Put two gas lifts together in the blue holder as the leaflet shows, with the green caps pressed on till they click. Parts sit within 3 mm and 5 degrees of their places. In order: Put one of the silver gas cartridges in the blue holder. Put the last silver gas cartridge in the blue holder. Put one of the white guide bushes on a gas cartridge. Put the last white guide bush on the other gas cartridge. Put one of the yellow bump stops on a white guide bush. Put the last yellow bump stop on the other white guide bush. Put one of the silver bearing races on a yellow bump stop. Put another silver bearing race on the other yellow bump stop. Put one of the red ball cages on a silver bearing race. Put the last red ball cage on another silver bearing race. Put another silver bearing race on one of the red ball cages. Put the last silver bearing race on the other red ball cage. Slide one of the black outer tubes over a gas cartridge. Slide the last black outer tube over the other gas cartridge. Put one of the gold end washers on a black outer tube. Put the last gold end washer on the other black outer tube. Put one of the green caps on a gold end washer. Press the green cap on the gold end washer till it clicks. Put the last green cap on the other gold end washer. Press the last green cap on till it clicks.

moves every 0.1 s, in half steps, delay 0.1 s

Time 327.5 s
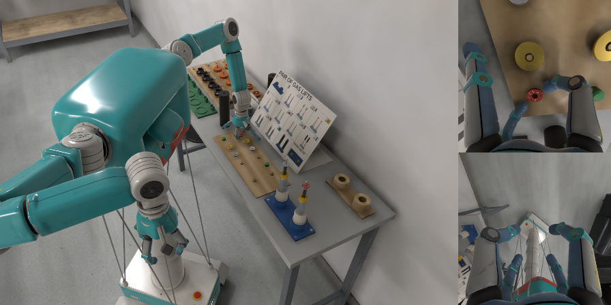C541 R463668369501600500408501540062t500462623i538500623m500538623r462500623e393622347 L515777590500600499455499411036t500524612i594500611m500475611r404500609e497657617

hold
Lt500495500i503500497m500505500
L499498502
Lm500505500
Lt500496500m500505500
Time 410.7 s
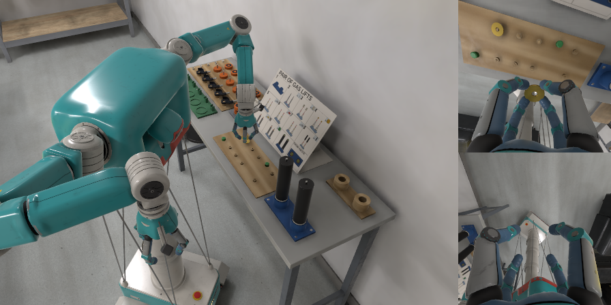C541 R463668369501600500408501540062t500462623i538500623m500538623r462500623e393623347 L518736539500600499600500491027t500520623i521500623m500480623r480500623e510652607

L542442420
L543444418
L545444418
L544446416
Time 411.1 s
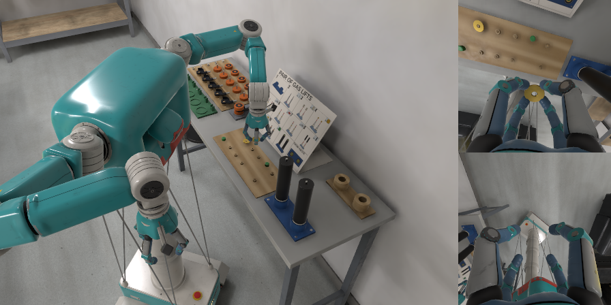C541 R463668369501600500408501540062t500462623i538500623m500538623r462500623e393623347 L528724522500600499600500491027t500520623i521500623m500480623r480500623e520652594

Re502500501 L544448416e539486423
L544452416e534484419
L544454414
L545458412
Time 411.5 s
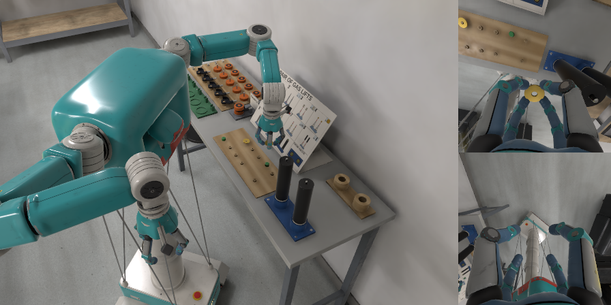C541 R463668369501600500408501540062t500462623i538500623m500538623r462500623e393623347 L538714503500600499600500491027t500520623i521500623m500480623r480500623e529649577

L546462410
L546470408
L547476406
L549486407
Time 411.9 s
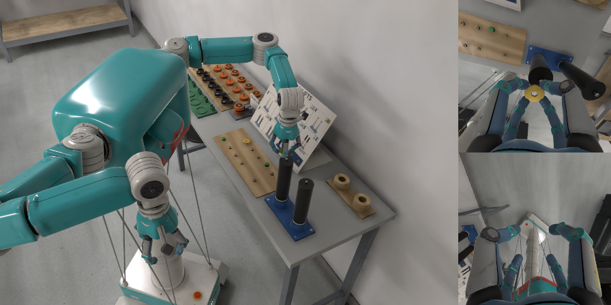C541 R463668369501600500408501540062t500462623i538500623m500538623r462500623e393623347 L548707483500600499600500491027t500520623i521500623m500480623r480500623e533648557

L548496409
L546504417
L540508425
L530508447
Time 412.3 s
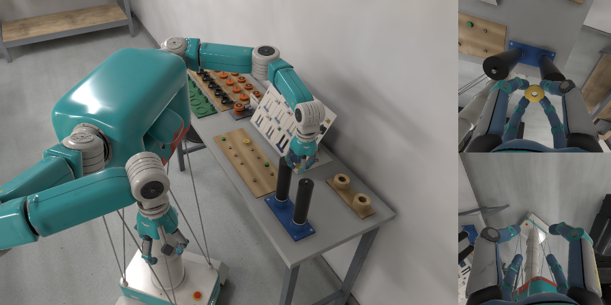C541 R463668369501600500408501540062t500462623i538500623m500538623r462500623e393623347 L558706464499600500600501491027t500520623i521500623m500480623r480500623e532649534

L518508468
L510504484
L505500493
hold
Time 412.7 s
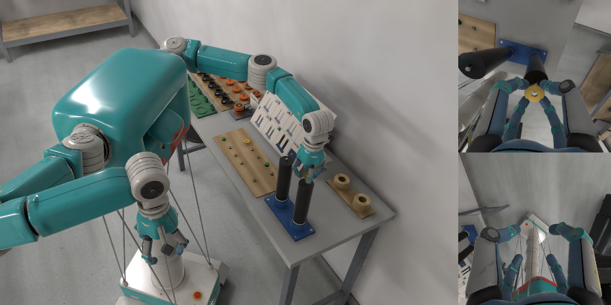C541 R463668369501600500408501540062t500462623i538500623m500538623r462500623e393623347 L562708457500600499600500491027t500520623i521500623m500480623r480500623e528650521

hold
hold
hold
hold
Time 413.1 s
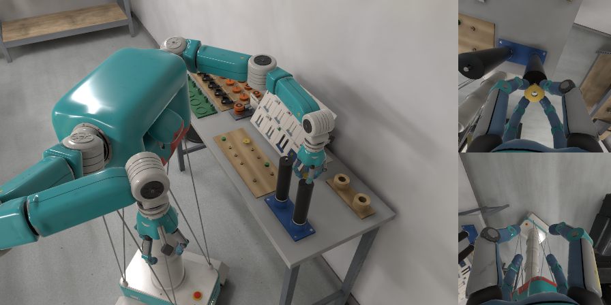C541 R463668369501600500408501540062t500462623i538500623m500538623r462500623e394623347 L562708457500600499600500491027t500520623i521500623m500480623r480500623e528650521

hold
hold
L497496501
hold
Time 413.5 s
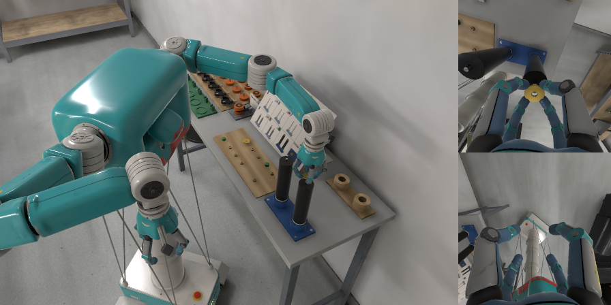C541 R463668369501600500408501540062t500462623i538500623m500538623r462500623e394623347 L562708457500600499600500491027t500520623i521500623m500480623r480500623e528650521

hold
L499508502
L499520502
L497522501
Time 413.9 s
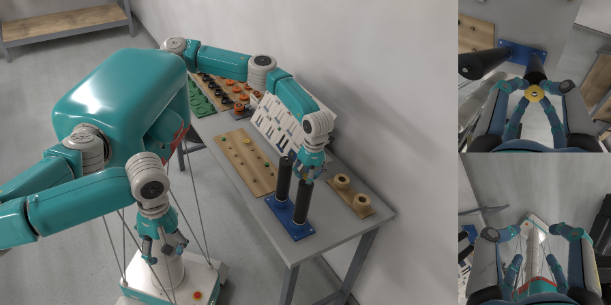C541 R463668369501600500408501540062t500462623i538500623m500538623r462500623e394623347 L562710457500600499600500491027t500520623i521500623m500480623r480500623e528651521

L498518499
L498514499
L497510501
hold
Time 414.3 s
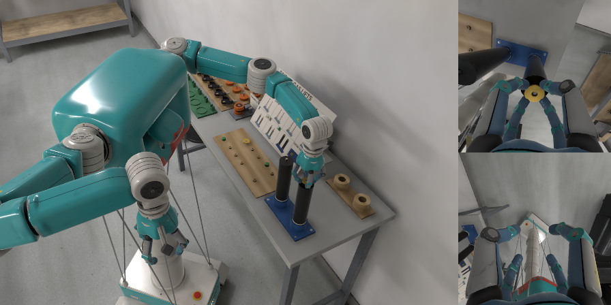C541 R463668369501600500408501540062t500462623i538500623m500538623r462500623e394623347 L562714457500600499600500491027t500520623i521500623m500480623r480500623e527653521

hold
hold
hold
hold
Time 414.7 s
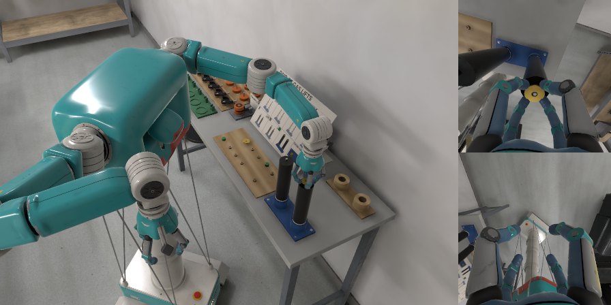C541 R463668369501600500408501540062t500462623i538500623m500538623r462500623e394623347 L562715457500600499600500491027t500520623i521500623m500480623r480500623e527654521

Lt500499500i499500500m500502500r501500500
L500498500t500500499i499500500m500501500r501500500
Lt500502500i502500500m500498500r498500500
Lt500503500i503500500m500497500r497500500
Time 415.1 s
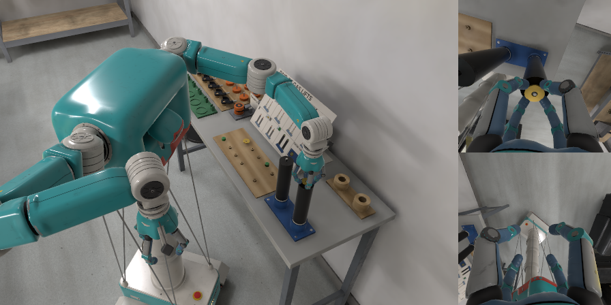C541 R463668369501600500408501540062t500462623i538500623m500538623r462500623e394623347 L562715457500600499600500491028t500521623i521500623m500479624r479500623e527654521

Lt500504501i505500500m500495500r496500500
Lt500505500i505500500m500494500r494500500
Li504500500
Lt500503500i503500500
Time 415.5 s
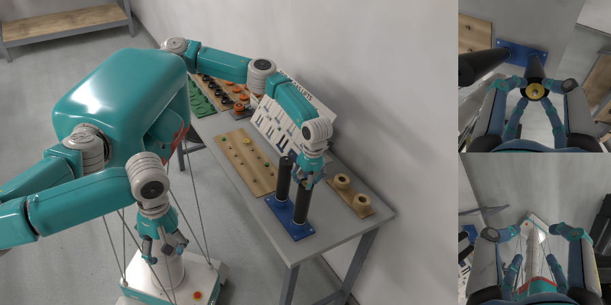C541 R463668369501600500408501540062t500462623i538500623m500538623r462500623e394623347 L562715457500600499600500491038t500525623i525500623m500474623r475500623e527654521

hold
hold
L497488503
L496470505
L489460519
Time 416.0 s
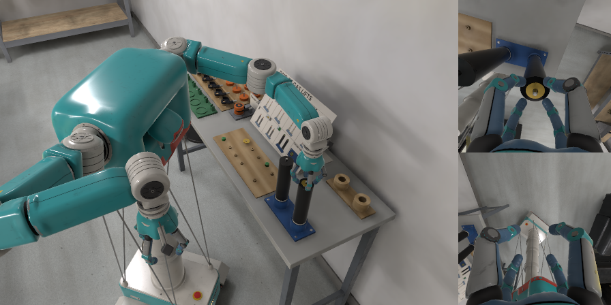C541 R463668369501600500408501540062t500462623i538500623m500538623r462500623e394623347 L562714457500600499600500491042t500527623i527500623m500472623r472500623e527653521

L472460547
L459470572
L450484590
L447496598
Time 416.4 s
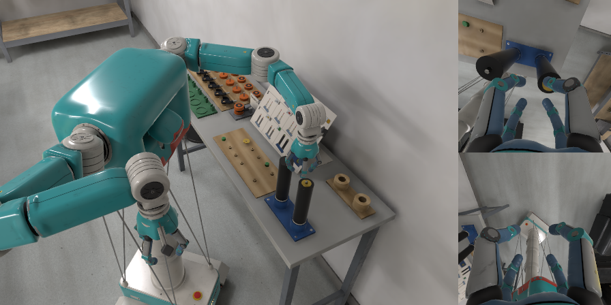C541 R463668369501600500408501540062t500462623i538500623m500538623r462500623e394623347 L557707466501600499600499491042t500527623i528500623m500472623r472500623e532649535

L448502600
L451512599
L453520600
L457526601
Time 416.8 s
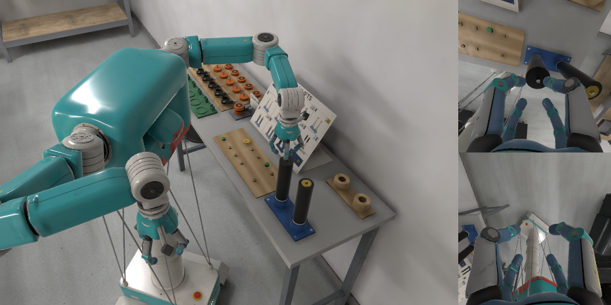C541 R463668369501600500408501540062t500462623i538500623m500538623r462500623e394623347 L546707487501600499600499491042t500527623i528500623m500472623r472500623e533648559

L460532598
L462538597
L465542596
L467546595
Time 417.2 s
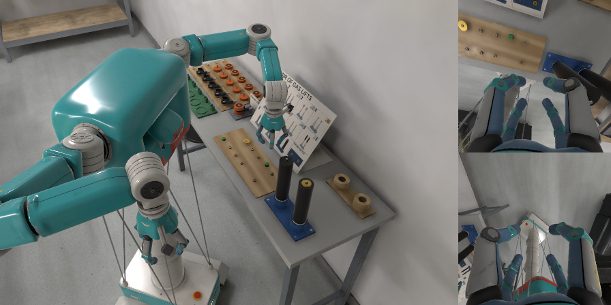C541 R463668369501600500408501540062t500462623i538500623m500538623r462500623e394623347 L538715509501600499600499491042t500527623i528500623m500472623r472500623e527649580

L473552592
L475558591
L476560589e455502560
L478562588e455500554
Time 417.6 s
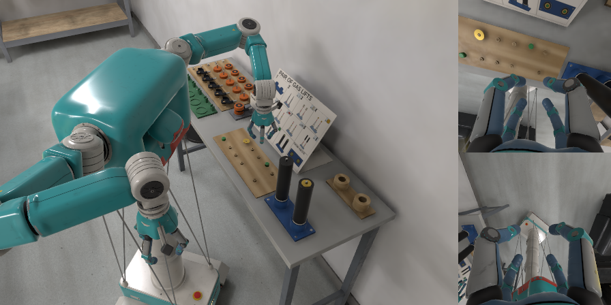C541 R463668369501600500408501540062t500462623i538500623m500538623r462500623e394623347 L532727529500600499600499491042t500527623i528500623m500472623r472500623e518651598

L481564587e455504547
L482566585e460504541
L484568586e462504535
L484568586
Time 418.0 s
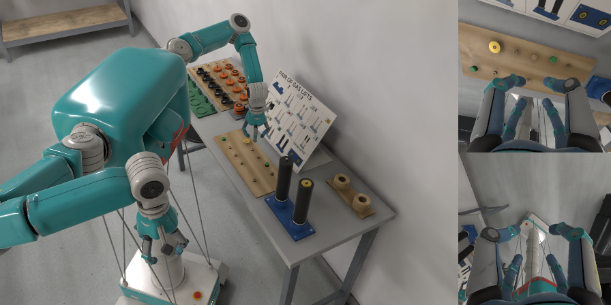C541 R463668369501600500408501540062t500462623i538500623m500538623r462500623e393623347 L527741548500600499600500491042t500527623i528500623m500472623r472500623e508651608

L482566585
L483562581
L483556577
L485544563
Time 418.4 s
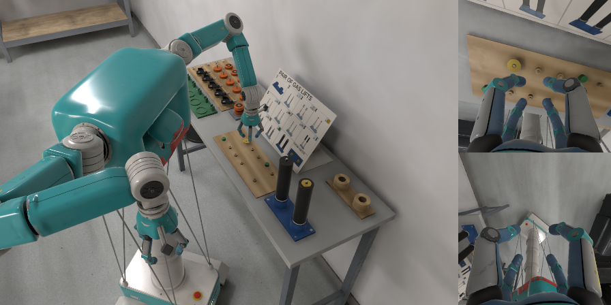C541 R463668369501600500408501540062t500462623i538500623m500538623r462500623e393623347 L524756566500600499600500491042t500527623i528500623m500472623r472500623e501653615

L487530546
L492516527
L496506511
hold
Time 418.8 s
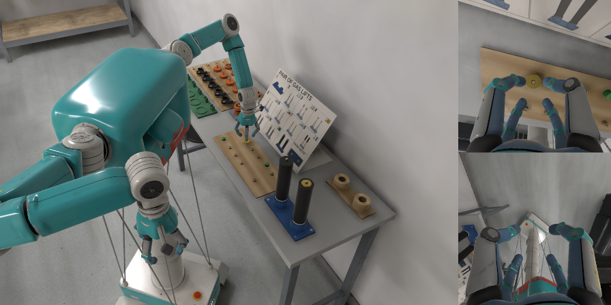C541 R463668369501600500408501540062t500462623i538500623m500538623r462500623e393623347 L521764577501600499600499491042t500527623i528500623m500472623r472500623e497654617

hold
hold
hold
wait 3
L498512499
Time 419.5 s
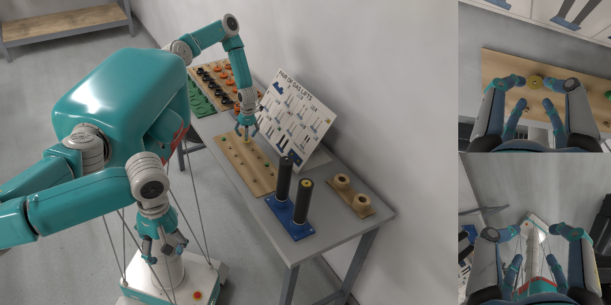C541 R463668369501600500408501540062t500462623i538500623m500538623r462500623e393623347 L521764577501600499600499492042t500527623i528500623m500472623r472500623e497654617

L498526499
L500530500
L499528502
L497522501
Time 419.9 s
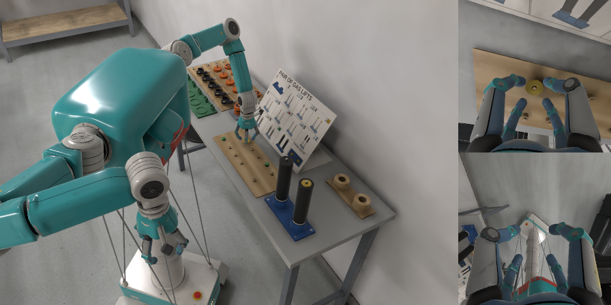C541 R463668369501600500408501540062t500462623i538500623m500538623r462500623e393623347 L521770577501600499600499492042t500527623i528500623m500472623r472500623e499658616

L498514499
L500506500
hold
hold
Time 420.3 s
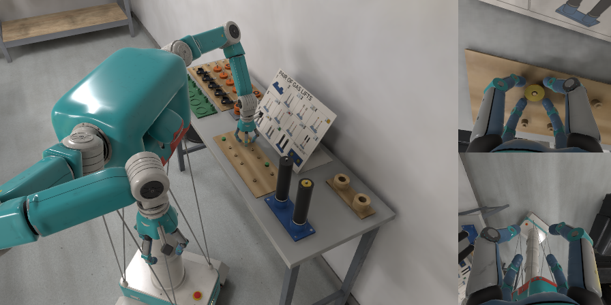C541 R463668369501600500408501540062t500462623i538500623m500538623r462500623e393623347 L521773577501600499600499492042t500527623i528500623m500472623r472500623e499661615

Lt500496500i496500500m500505500r505500500
Lt500495500i495500500m500506500r506500500
Lt500495500
Lt500496500i495500500m500505500r505500500
Lt500497499i496500499m500505498r504500498
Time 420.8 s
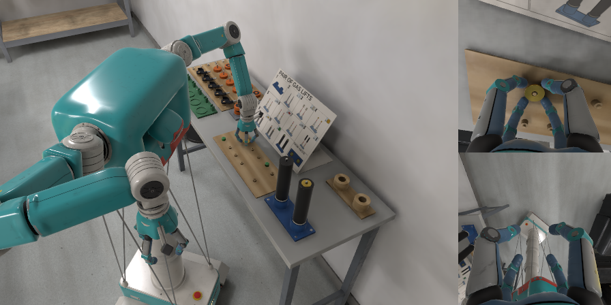C541 R463668369501600500408501540062t500462623i538500623m500538623r462500623e393623347 L521773577501600499600499492033t500523623i524500623m500477624r477500624e499661615

Lt500498500i497500500m500502500r502500500
hold
Lt500499500i499500500m500501500r501500500
Lt500498499i497500499m500504498r504500498
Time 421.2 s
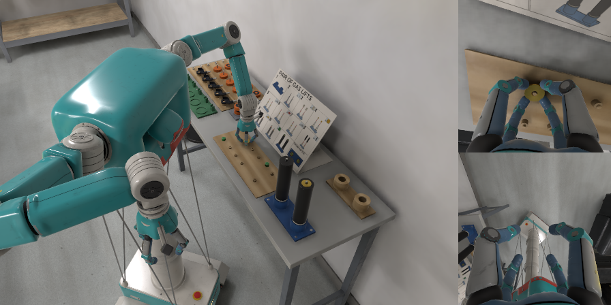C541 R463668369501600500408501540062t500462623i538500623m500538623r462500623e393623347 L521773577501600499600499492029t500521623i521500623m500479623r479500623e499661615

Li498500499r503500498
Lt500499499m500503499r502500499
Lt500498499r502500499
L498490499i498500499
